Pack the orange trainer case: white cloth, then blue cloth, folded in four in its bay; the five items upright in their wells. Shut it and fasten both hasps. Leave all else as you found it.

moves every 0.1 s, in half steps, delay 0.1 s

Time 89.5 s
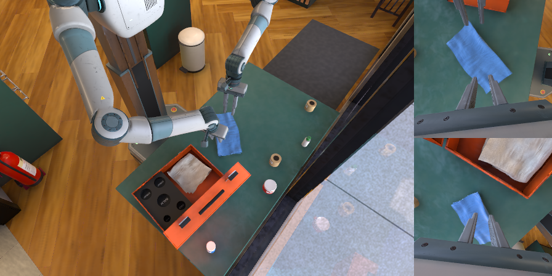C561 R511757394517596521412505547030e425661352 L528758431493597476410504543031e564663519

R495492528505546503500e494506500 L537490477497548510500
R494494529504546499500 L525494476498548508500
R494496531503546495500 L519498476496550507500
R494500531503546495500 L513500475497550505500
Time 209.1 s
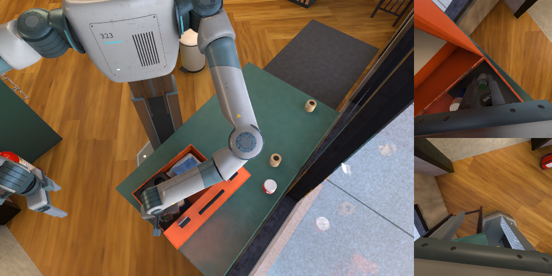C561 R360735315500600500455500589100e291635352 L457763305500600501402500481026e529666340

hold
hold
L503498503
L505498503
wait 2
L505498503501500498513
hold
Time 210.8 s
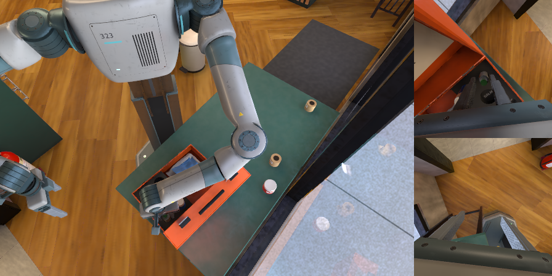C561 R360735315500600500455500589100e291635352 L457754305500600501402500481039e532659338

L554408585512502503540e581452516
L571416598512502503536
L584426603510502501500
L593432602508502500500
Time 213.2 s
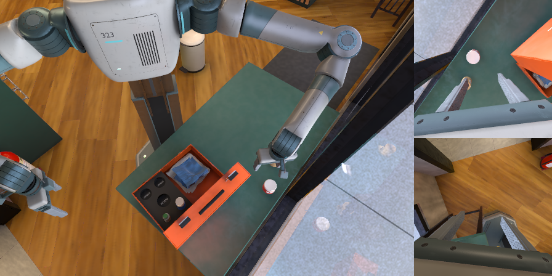C561 R361734315500600500455500589100e291635352 L561740348498599512401499487082e602637406

L539574448e480532453
L520554464494502498500
L508530479
hold
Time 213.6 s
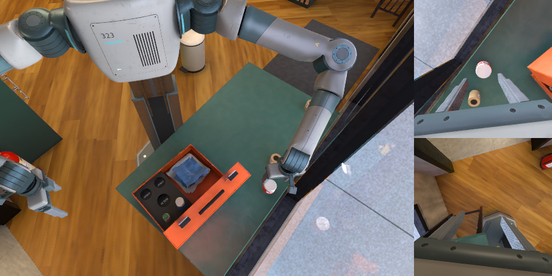C561 R361735315500600500455500589100e291635352 L569754339498599510401499489082e599642399

hold
hold
hold
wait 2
L498500501
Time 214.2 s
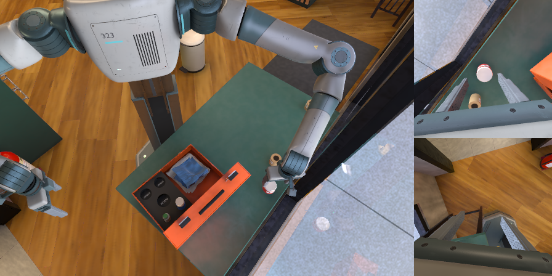C561 R361734315500600500455500589100e291635352 L569755338499600509401500489082e598643398

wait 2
L498510501
L495524503
L492544506498500499500
L494556509
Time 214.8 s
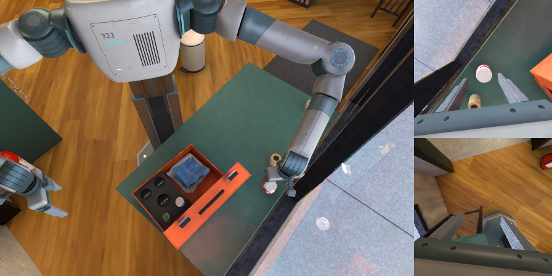C561 R361734315500600500455500589100e291635352 L569757338499600509401500489082e598643398

L495560509
L496556507
L498548506
L498540506
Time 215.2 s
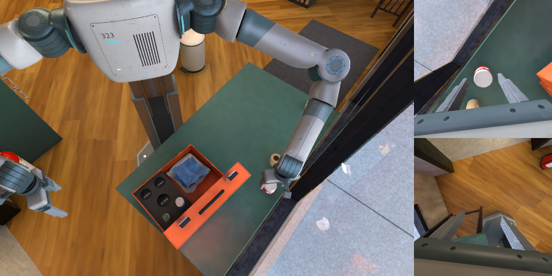C561 R361734315500600500455500589100e291635352 L568766339499600509401500489082e596648396

L501526504
hold
hold
hold
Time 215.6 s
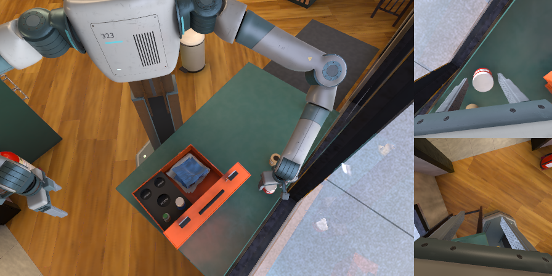C561 R361734315500600500455500589100e291635352 L568771339499600509401500489082e595651395

L499498502500500500492
hold
L499498502500500500492
hold
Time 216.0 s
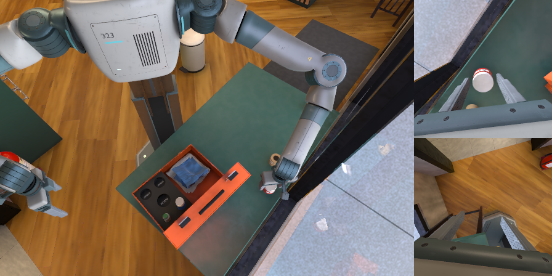C561 R361734315500600500455500589100e291635352 L568771339499600509401500489074e595651395

L499498502500500500492
hold
L499498502500500500492
hold
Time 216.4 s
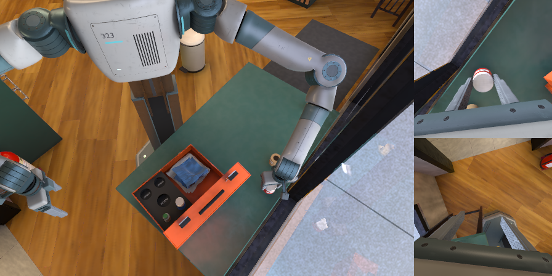C561 R361734315500600500455500589100e291635352 L568771339499600509401500489058e595651395

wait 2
L499486502500500500492
L497470505
L494438513e515464512
L488412522
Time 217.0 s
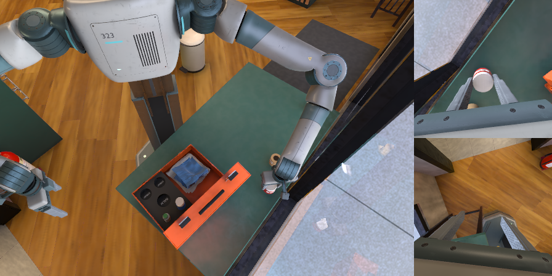C561 R361734315500600500455500589100e291635352 L568769339499600509401500489055e596649396

L483386533500502500500
L473372540
L467366545502502501500
L461366545
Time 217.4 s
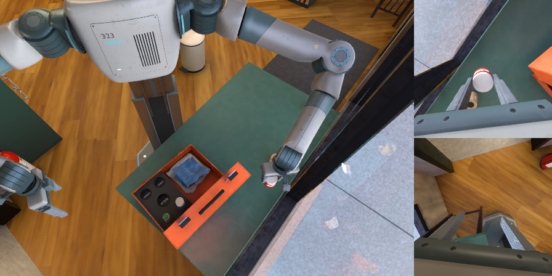C561 R361734315500600500455500589100e291635352 L566755343499600508401500490055e600642402

L453368545
L445370543502502501500e513452528
L435374542e508458517
L426378538e504460501
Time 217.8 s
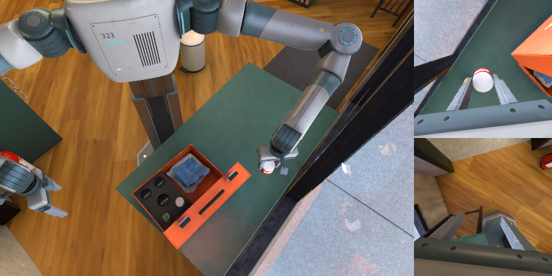C561 R361734315500600500455500589100e291635352 L559734350499600508400500490055e603634410

L413386532e499466481
L401396527502502501500
L388410517
L376426508
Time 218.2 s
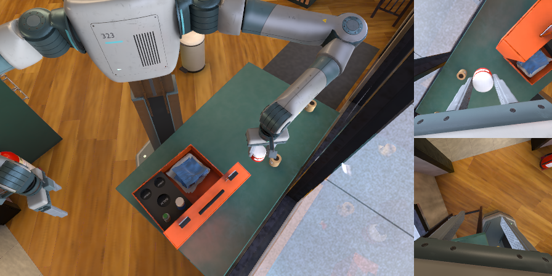C561 R361734315500600500455500589100e291636352 L546715355500600508400500491055e603628409

L367448495
L361470487
L357492478499502502500e427510350
L358510472e418516351
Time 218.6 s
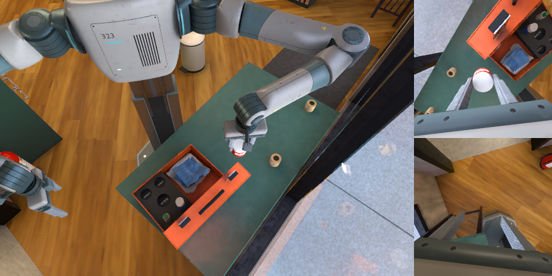C561 R361734315500600500455500589100e291636352 L523705354500600509400501492055e595627386

L362524465499502502500
L367538462
L371548457
L376558454
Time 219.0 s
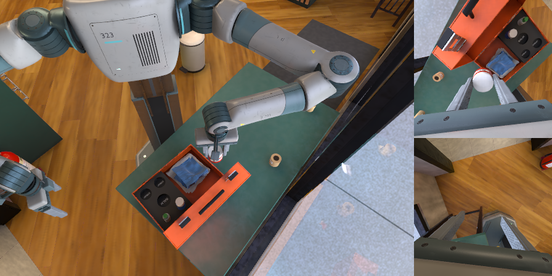C561 R360735315500600500455500589100e291635352 L501710348500600509400501493055e580632363

L380566453499502502500
L384572452e390558416
L390578454e389556427
L395582451
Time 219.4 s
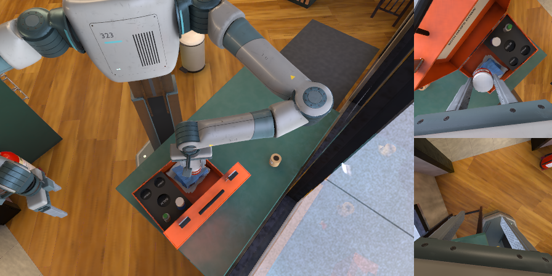C561 R360735315500600500455500589100e291635352 L484719341500599510400500493055e567639352

L399588452
L403592451
L409598453498502501500
L415602454
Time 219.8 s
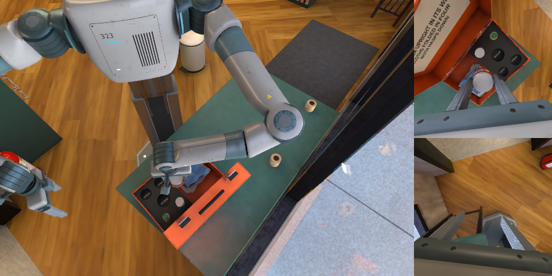C561 R360735315500600500455500589100e291635352 L467733333500599510400500494055e549649342

L427604457
L441600465e420558491
L461582475e441546496
L479560486
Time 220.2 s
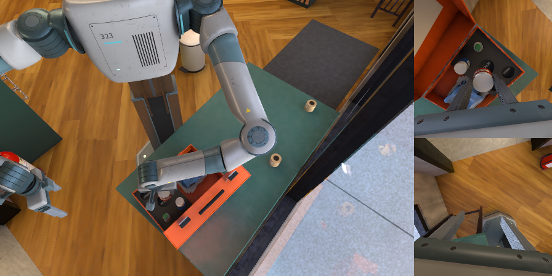C561 R360735315500600500455500589100e291635352 L453751325500599510400500495055e532661339

L493532494498502499500
hold
L502502501
hold
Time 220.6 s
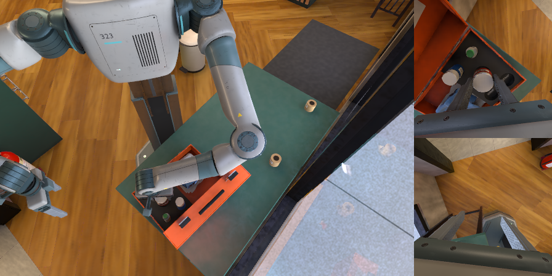C561 R360735315500600500455500589100e291635352 L451757324500600509400500495055e530664339

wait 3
L503498503
hold
hold
L503498503
hold
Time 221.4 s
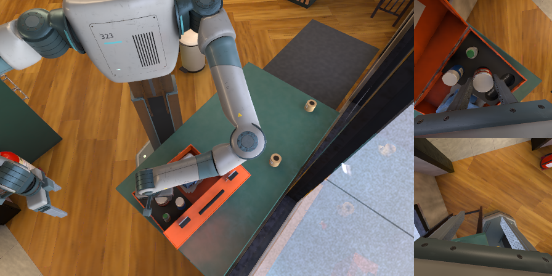C561 R360735315500600500455500589100e291635352 L452757324500600509400500495055e530664339

hold
L503504503
L505510503498500501500
L505518503
L503520503
L501522502
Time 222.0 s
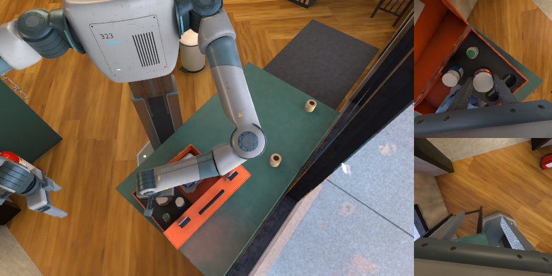C561 R360735315500600500455500589100e291635352 L452759324500600509400500495055e531665340

L501522502
L501524502
L503524503
hold
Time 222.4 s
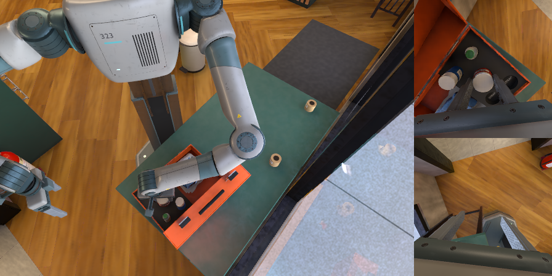C561 R360735315500600500455500589100e291635352 L452763324499600508400500496055e530668341

hold
hold
L503500503
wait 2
L504500501500500500513
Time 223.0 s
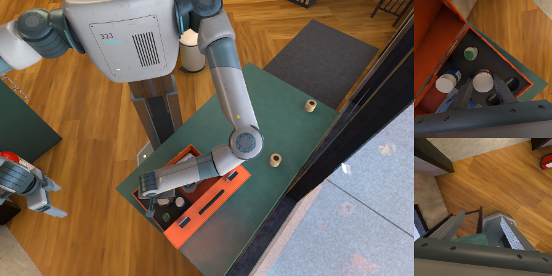C561 R360735315500600500455500589100e291635352 L452764324499600508400500496055e530668341

hold
hold
hold
L499490504
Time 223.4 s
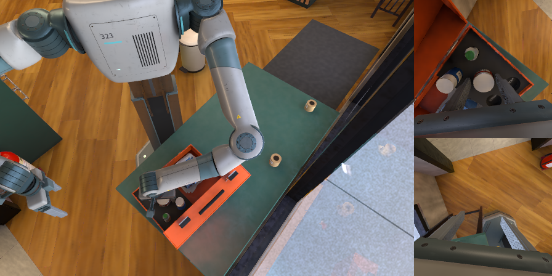C561 R360735315500600500455500589100e291635352 L453765324499600508400500495068e530668341

L499480504
L507464512
L518450526
L538446550e550470505
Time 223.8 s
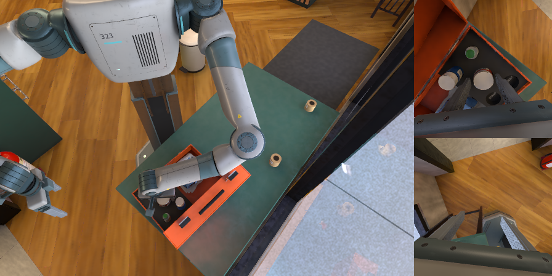C561 R360735315500600500455500589100e291635352 L453762325499600508400500495068e530667341

L560456576498502499500e572474517
L582470595498502499506e591480531
L597480601
L606486597
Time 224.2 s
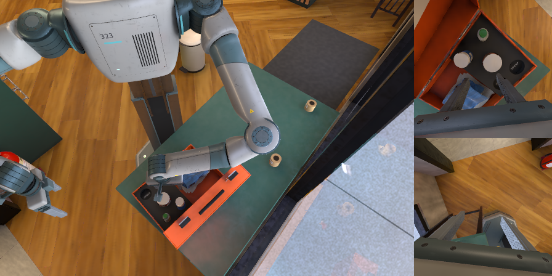C561 R360735315500600500455500589100e291635352 L464755338499600507400500496074e545663345

L612488592500502500500
L617492588498502499500e612482569
L623494581
L627494574
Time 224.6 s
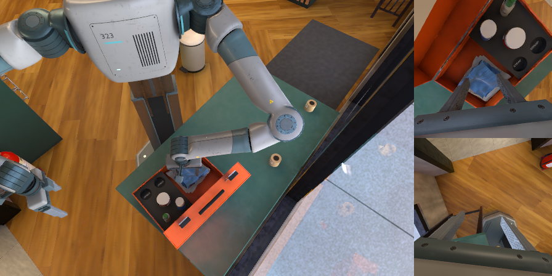C561 R360735315500600500455500589100e291635352 L479753350499600506400500497074e558662353

L629496568498500499500
L632496563e607462601
L636498557e605454609
L638496550498500499500e599448616
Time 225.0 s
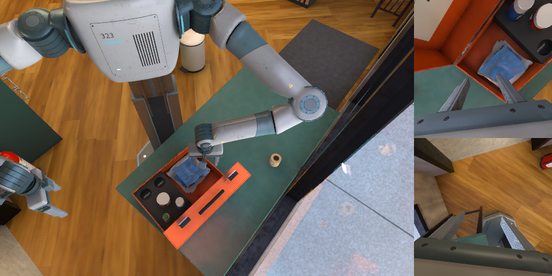C561 R360735315500600500455500589100e291635352 L500753361499600504400500497074e577657368

L639498544e595446625
L640498540498500499500e584444628
L642498534498502499500e573440627
L644498528
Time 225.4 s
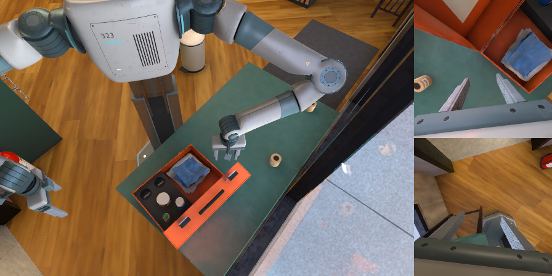C561 R361734315500600500455500589100e291635352 L525753368499600504400499498074e596646393

L643498522
L644498518496500499500
L643498514
L644498510
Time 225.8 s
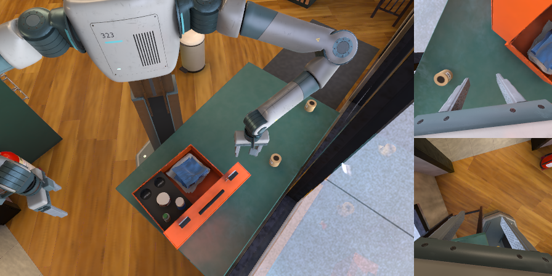C561 R361734315500600500455500589100e291635352 L545753371499600503400499498074e602640409

L644498504
L641500501499500498500
L632504496
L609508494e505482535
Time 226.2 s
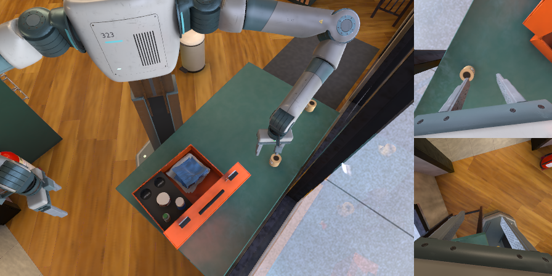C561 R361734315500600500455500589100e291635352 L567753372499600502400499498074e605634425

L580510495498502499500e501490511
L549510497
hold
hold
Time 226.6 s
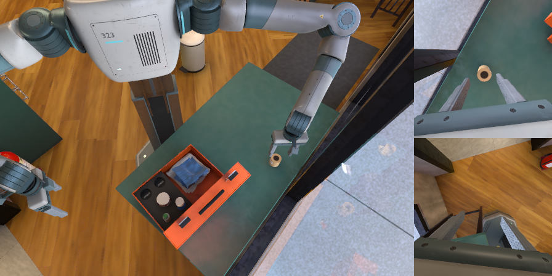C561 R361734315500600500455500589100e292635352 L580755370499600501400499499074e606632429

hold
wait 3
L496500501
hold
hold
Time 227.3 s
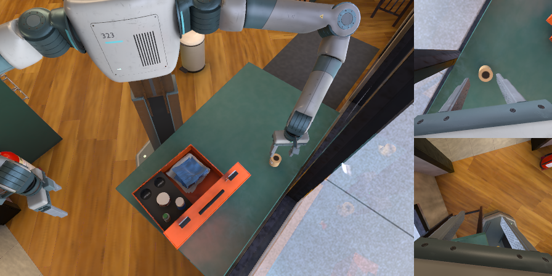C561 R361734315500600500455500589100e291635352 L581755370500600501400500499074e606632429

hold
hold
L495510503
L493524502
L491544504501498498500
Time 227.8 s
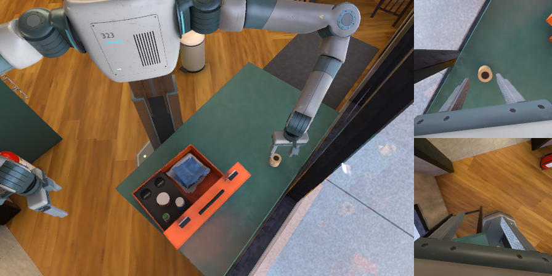C561 R361734315500600500455500589100e291635352 L580756370500600501400500499074e606632428

L491556504
L493558504
L495556503
L497548503
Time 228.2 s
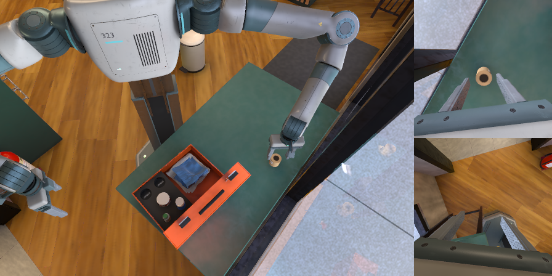C561 R361734315500600500455500589100e291635352 L579763371500600501400500498074e605635424

L499540502
L499526502
hold
hold
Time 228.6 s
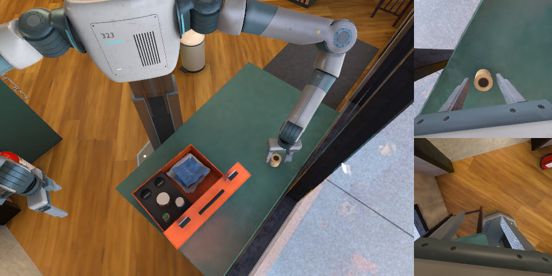C561 R361734315500600500455500589100e291635352 L579771371500600501400500498074e604639420

hold
L499498502498500499492
hold
R499498502
